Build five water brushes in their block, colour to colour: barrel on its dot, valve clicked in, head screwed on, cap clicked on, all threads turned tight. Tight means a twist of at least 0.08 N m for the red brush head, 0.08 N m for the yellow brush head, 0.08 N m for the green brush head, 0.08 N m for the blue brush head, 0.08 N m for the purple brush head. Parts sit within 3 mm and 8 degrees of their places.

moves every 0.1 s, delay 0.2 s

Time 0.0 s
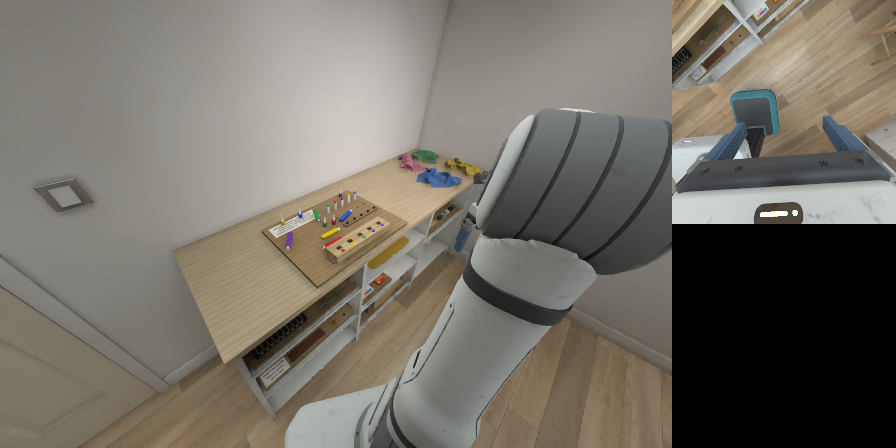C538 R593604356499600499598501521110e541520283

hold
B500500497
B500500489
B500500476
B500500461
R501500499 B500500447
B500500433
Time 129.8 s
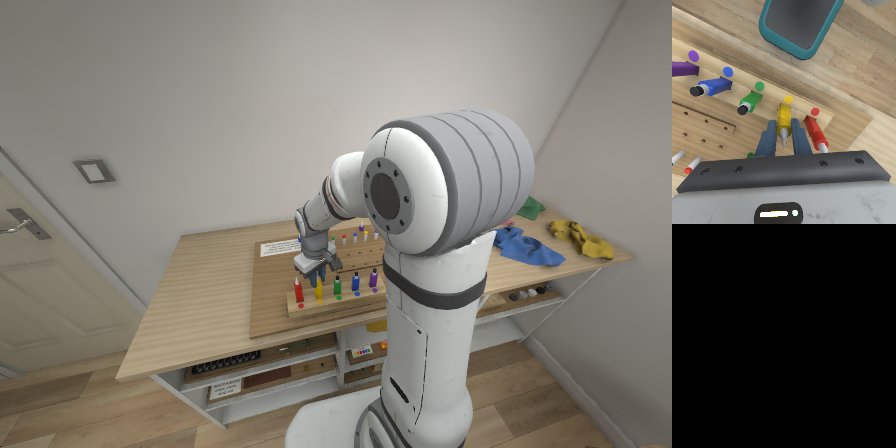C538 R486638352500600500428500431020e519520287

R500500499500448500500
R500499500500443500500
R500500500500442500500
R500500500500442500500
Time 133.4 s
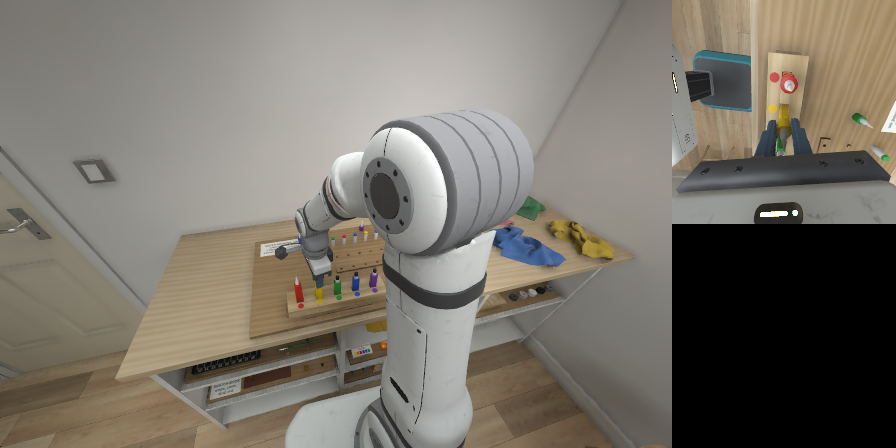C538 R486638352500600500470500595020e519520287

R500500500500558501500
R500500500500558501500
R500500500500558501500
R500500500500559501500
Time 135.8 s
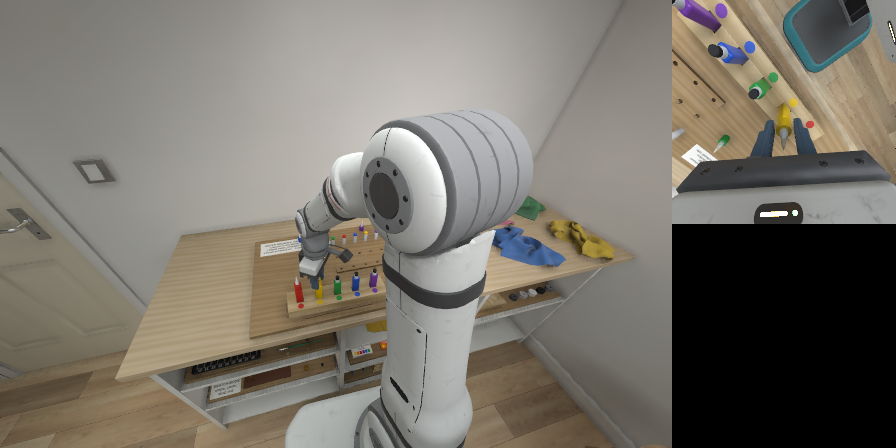C538 R486639352500600500478500403027e519520287

R500500500500441500500
R500500500500441499500
R500500500500441499500
R500500500500440500500
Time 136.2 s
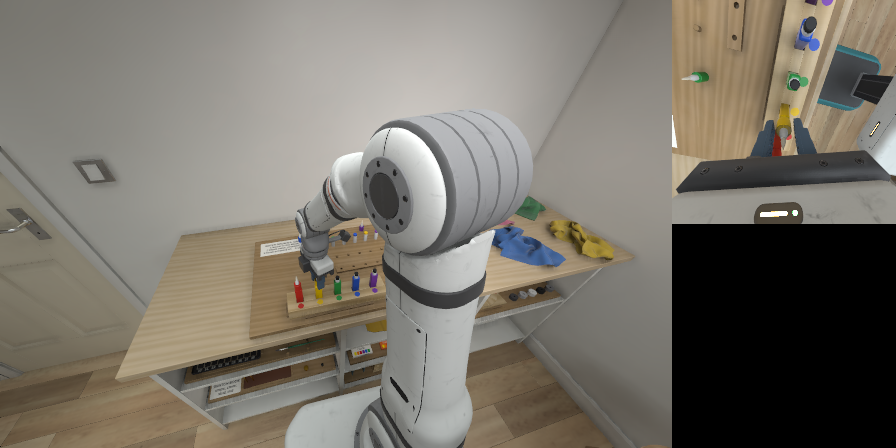C538 R486639352500600500562500421027e519520288

R500500500500440500500
R500500500500441499500
R500499500500441499500
R500499500500441499500
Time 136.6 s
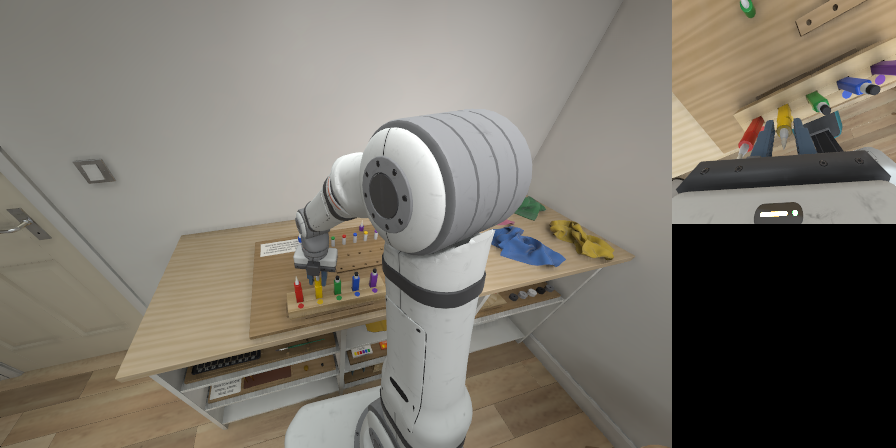C538 R486639352500600500600500499027e519520288

R500500500500441499500
R500500500500441499500
R500500500500440500500
R500500500500440500500
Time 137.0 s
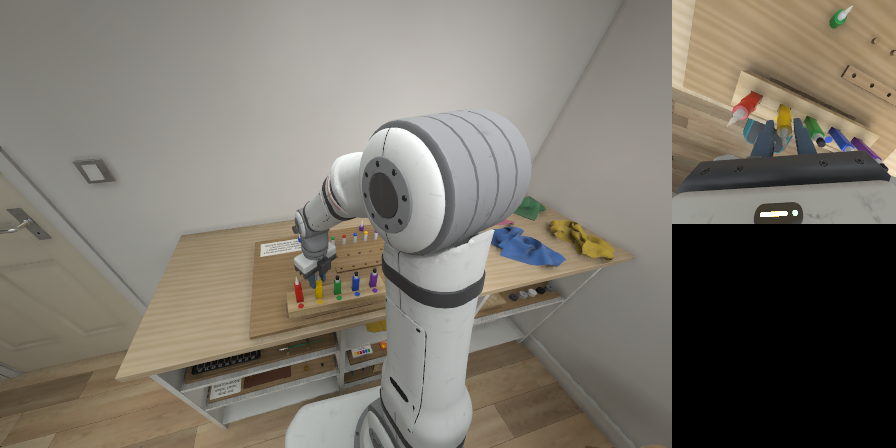C538 R486639352500600500564500577027e519520288

R500500500500441499500
R500500500500441499500
R500500500500443500500
R501500499500453500500
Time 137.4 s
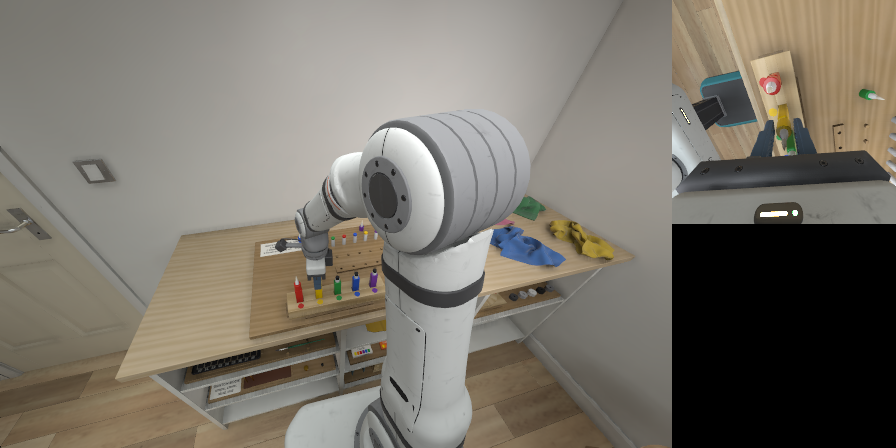C538 R486639352500600500491500600027e519520288

R500500499500466500500
R500499500500482500500
R500499501500494500500
R500500500
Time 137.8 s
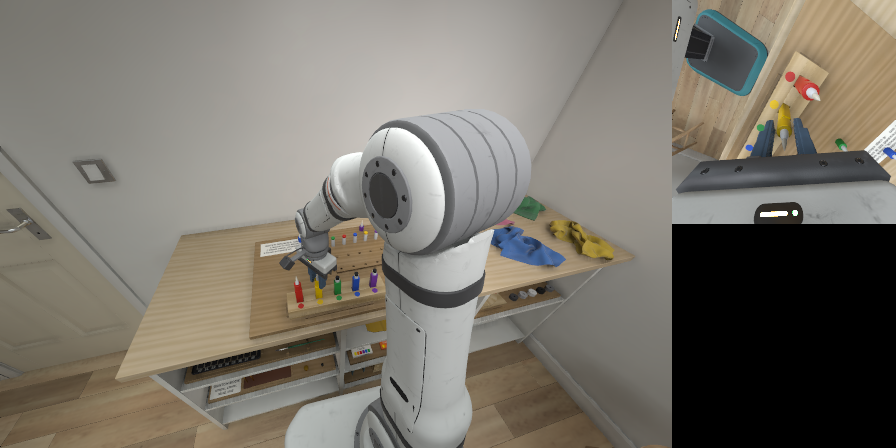C538 R486639352500600500421500562027e519520288

hold
hold
hold
R500500500500513500473
R500500500500527500500
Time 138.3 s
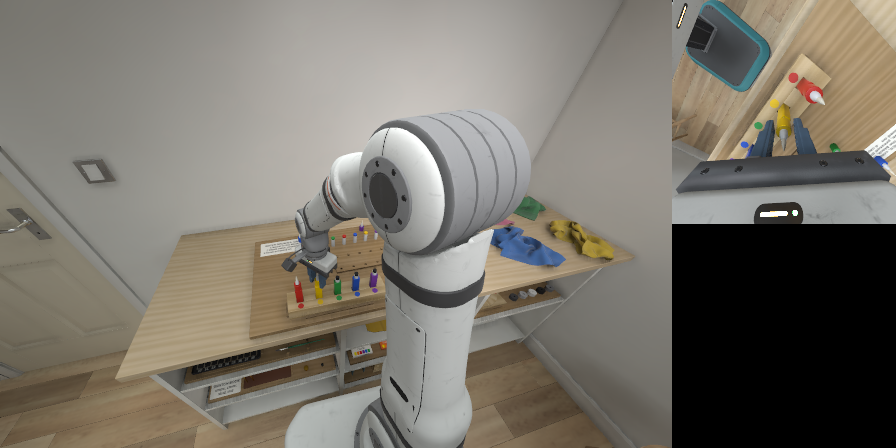C538 R486639352500600500418500557027e519520288

R500500500500541500500
R500500500500553500500
R500500500500558500500
R500500500500559501500
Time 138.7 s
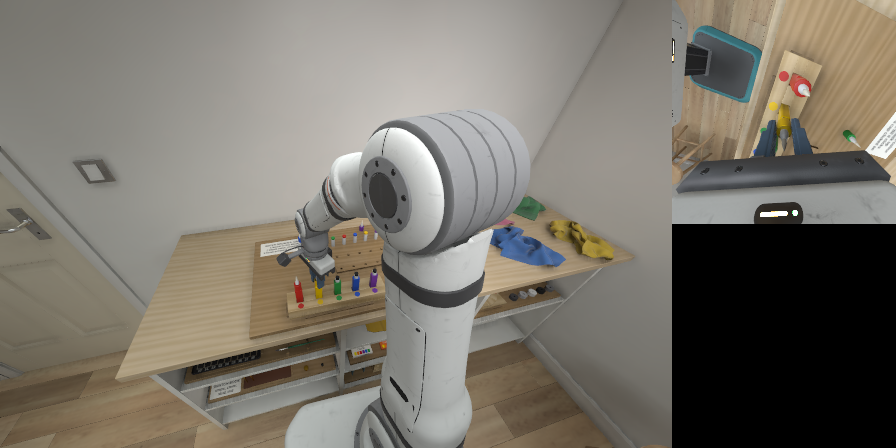C538 R486639352500600500437500578021e519520288

R500500500500559501500
R500500500500560500500
R500500500500560500500
R500500500500559501500
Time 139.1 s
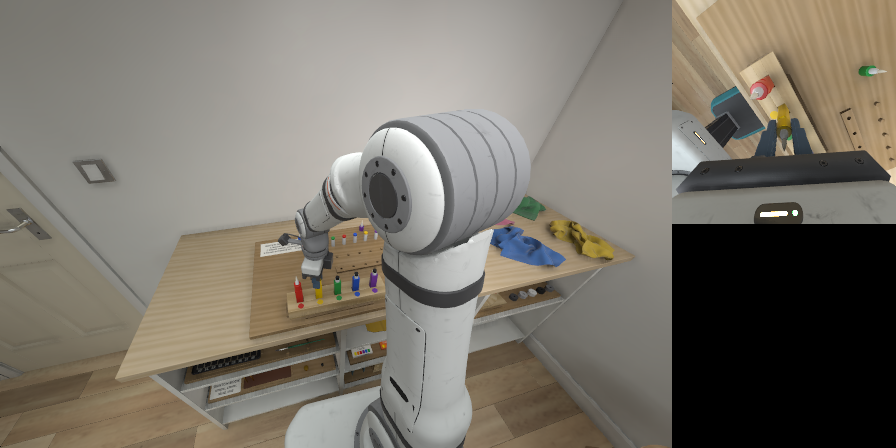C538 R486639352500600500518500598020e519520288

R500500500500559501500
R500500500500559501500
R500500500500559501500
R500500500500560501500
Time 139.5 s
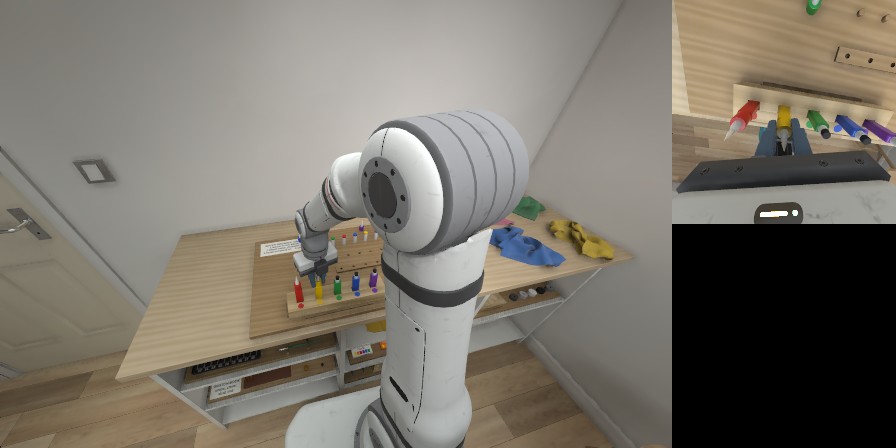C538 R486639352500600500588500548020e519520288

R500500500500560501500
R499500500500559501500
R499500500500559501500
R499500500500559501500
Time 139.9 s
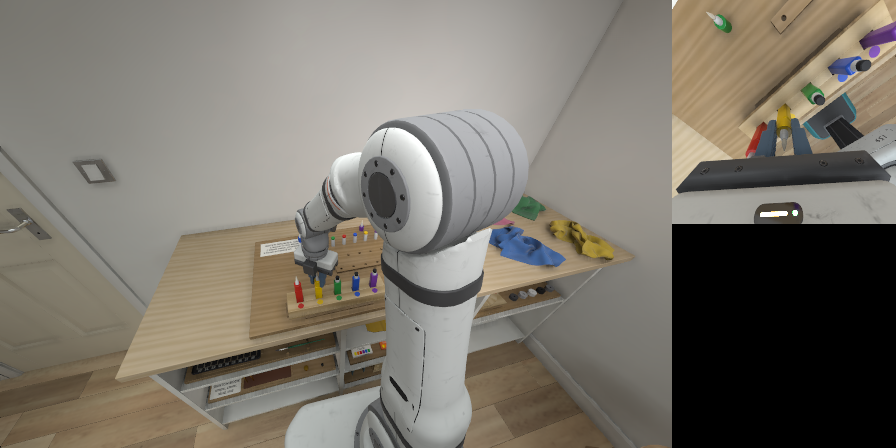C538 R486639352500600500587500452020e519520288

R500500500501560501500
R500500500501560501500
R499500500500559501500
R499500501500557500500
